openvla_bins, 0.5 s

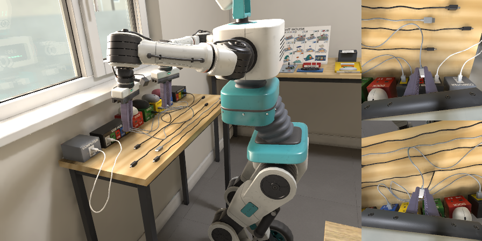R -67 -76 1335, 1 90 44, -70 32 -64, 15. L -206 25 1123, -3 92 39, -32 37 -87, 15. Base. Camera 471, -9 -93 -36

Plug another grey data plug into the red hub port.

97 145 98 123 74 106 0 112 142 147 130 151 137 0 128 128 128
